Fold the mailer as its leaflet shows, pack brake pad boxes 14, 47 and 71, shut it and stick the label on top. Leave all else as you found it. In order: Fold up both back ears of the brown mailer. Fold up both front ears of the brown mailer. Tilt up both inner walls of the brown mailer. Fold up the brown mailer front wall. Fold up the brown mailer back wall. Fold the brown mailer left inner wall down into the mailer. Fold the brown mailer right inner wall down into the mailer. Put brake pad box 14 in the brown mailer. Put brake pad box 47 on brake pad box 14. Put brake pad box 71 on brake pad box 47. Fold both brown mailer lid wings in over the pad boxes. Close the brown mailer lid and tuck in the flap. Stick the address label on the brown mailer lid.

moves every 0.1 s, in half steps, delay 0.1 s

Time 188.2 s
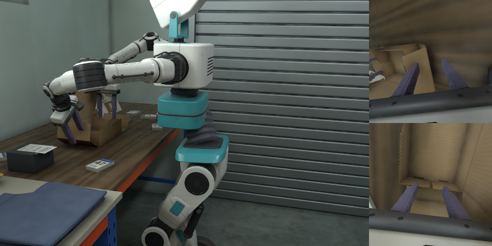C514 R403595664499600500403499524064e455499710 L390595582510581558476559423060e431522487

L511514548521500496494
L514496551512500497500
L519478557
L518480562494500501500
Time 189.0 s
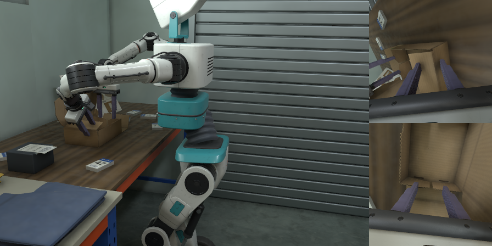C514 R403595664499600500403499524064e455499710 L397594605511576564476564427051e422521498

L499540502451496518487e458442581
L497548498447494520500
L498548499450494520490
L496546492458496513483
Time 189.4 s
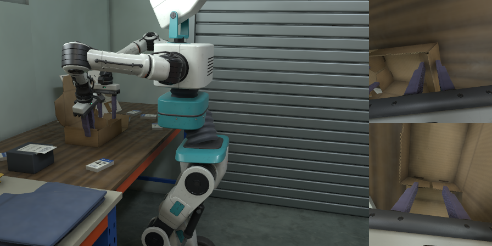C514 R403595664499600500403499524064e455499710 L397600604496595531473529408029e413508515

L497544490467496507490
L496542495480498503492
L498536496490500500500
L500524497494500498500
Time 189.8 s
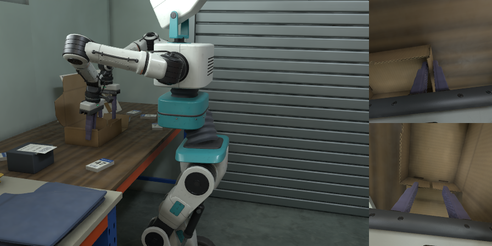C514 R403595664499600500403499524064e455499710 L396605603486599506475502403015e409505532

hold
hold
hold
L500512500500502497497
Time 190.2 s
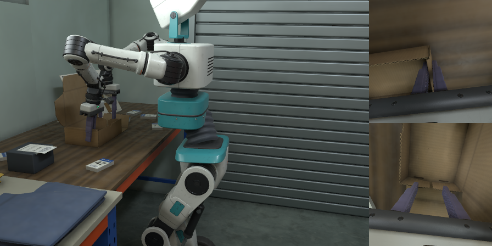C514 R403595664499600500403499524064e455499710 L396606602485599504475500403011e409505534

hold
hold
hold
hold
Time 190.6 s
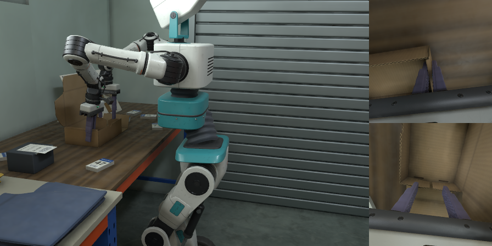C514 R403595664499600500403499524064e455499710 L396606602485599504475500403010e409505534

hold
R509498494500498497460
R512464481501496498460e505472494 L502510501500500497500
R500440447500482507460e499460479 L502510501
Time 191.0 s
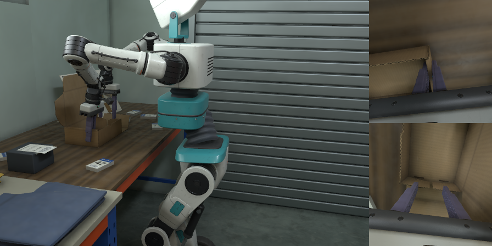C514 R404595664500600500403500524066e455499710 L396606602486599504475500403009e409505533

R490442417498462513460
R482466418496442515460
R474488435495426514468
R472498444493420512500
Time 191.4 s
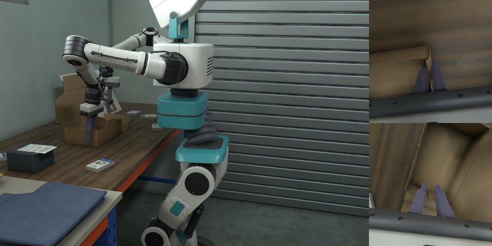C514 R402584649492600498400492497014e454493705 L396607603486599504475500403009e409505534

R471502445492420514500e484520491
R469502441494420515500
R467502437492420517500
R460506427488422519500
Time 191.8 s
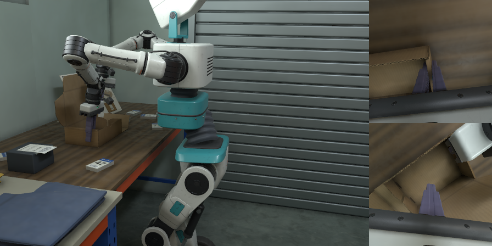C514 R396583637487598487422481440000e450497703 L396607603486599503475500403009e409505534

R451510412483428522500
R445514400479442524500
R445518398477458523500
R460528424482474517500
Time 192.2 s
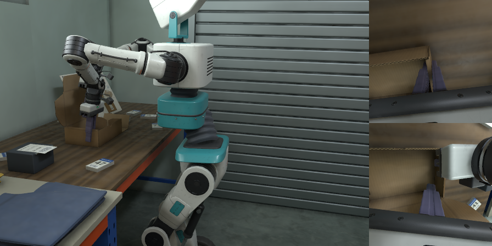C514 R386585618483593467467463413000e444508697 L396607603486599503475500403009e409505534

R477534457490486510500e489534482
R491524483e496516492
R496510495498500503500e500502500
hold
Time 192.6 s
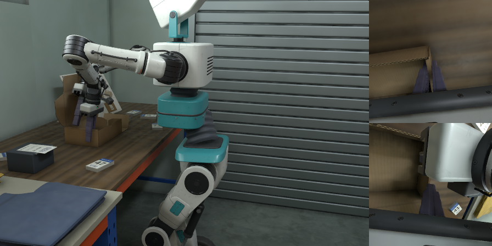C514 R380590606481588457482454413000e440516691 L396607602486599503475500403009e409505534

hold
R501520506 L503516500
R501540508 L503522500
R500548510 L503528500
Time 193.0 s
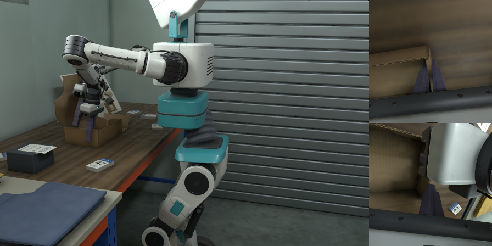C514 R380592606480588456482453414000e440517692 L396607603486599504475500403009e409505534

R505562514 L503532500
R505564514 L503532500
R505564514508500493500 L501530498
hold
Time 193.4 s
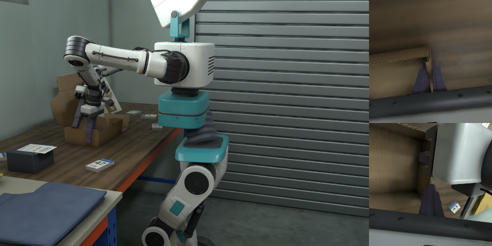C514 R379593606478585453483449416000e441519694 L396609602485599503475499403010e408506535

hold
hold
L500518500
hold
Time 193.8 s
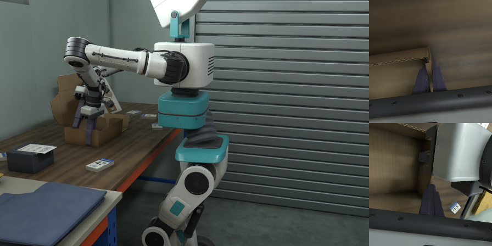C514 R379593607479585452483448416000e441520694 L396610602485599503475500403010e408507535

hold
R504532505
R503502500
R505466506
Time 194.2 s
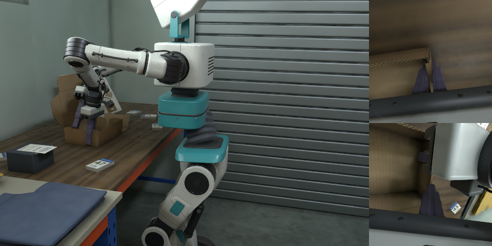C514 R379593607480586453482449416000e441519694 L396610602485599503475500403010e408507535

R513436520508500499520
R526446558512500497500
R543474588516500495500e536456555
R551490604518502493500e544462561
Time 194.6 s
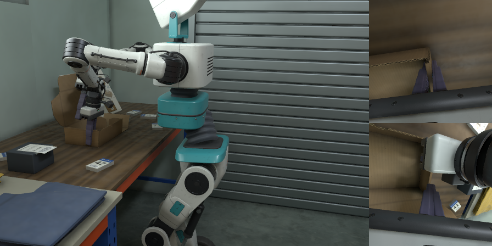C514 R383583613481589459481456412000e443511697 L396610602486599504475500403010e408507535

R552498607518502493500e548472562
R552502607516500492500e549480558
R551504609516500492500
R549506610515500494500
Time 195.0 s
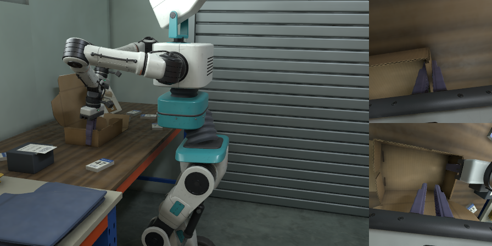C514 R395581636485594471479468408020e454504711 L396610602486599504475500403010e408507534

R548506609513500492500
R545508609510500493500
R543510608510500493500e565504547
R544510611510500493500e567502541
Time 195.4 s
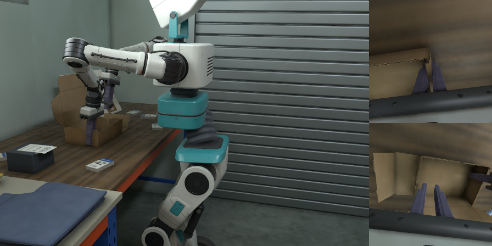C514 R405582660488597480477478405020e468505723 L396610602486599504475500403010e408507534

R542510610510500493500e569504538
R543514608508500493500
R542518607510502493500
R537534601513502492500
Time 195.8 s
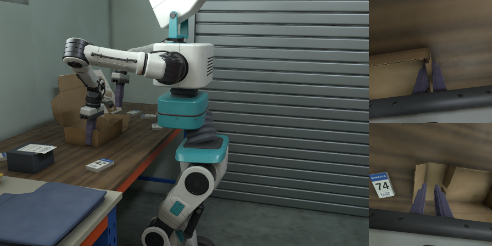C514 R415584684493599486476485404020e484506732 L396610602486599504475500403010e408507534

R531556584513500492500
R517584543513500492500e494518501
R502604504512500494500e460518490
R496594489508500496500e457518487
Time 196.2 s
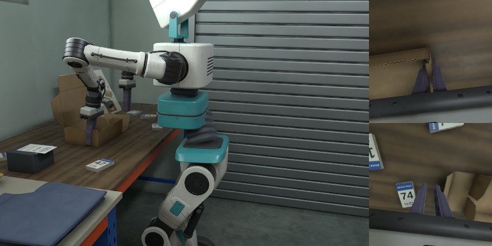C514 R422596701498600495475495403020e490511735 L396610602486599503475500403010e408507534

R497570490504500498540
R493540482503500500500
R489516474
R495504481
